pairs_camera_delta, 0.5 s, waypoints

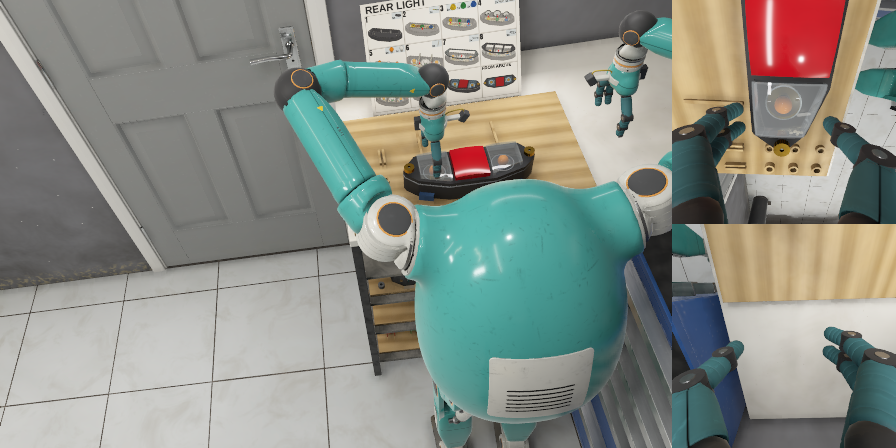R 641 -254 1431, 13 60 79, -9 -79 61, 89, tips 0 -54 145, 12 52 147, -12 52 146. L 235 -163 1488, 14 60 79, 6 79 -61, 88, tips 0 53 145, 12 -52 147, -12 -52 147. Base. Camera 2099, -12 -60 -79

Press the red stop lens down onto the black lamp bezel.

R: position x=-1 y=+0 z=+0 rotation rx=-0.4 ry=-0.1 rz=+0.1 thumb thumb_x=+0 thumb_y=+0 thumb_z=+0 index index_x=+0 index_y=+1 index_z=+0 middle middle_x=+0 middle_y=+1 middle_z=+0 | L: position x=+36 y=-6 z=-7 rotation rx=-0.1 ry=+0.0 rz=+0.0 grip=+14 thumb thumb_x=+0 thumb_y=+7 thumb_z=+0 index index_x=+0 index_y=-7 index_z=+0 middle middle_x=+0 middle_y=-7 middle_z=+0 | base forward=+0 left=+0 turn_left=+0.0
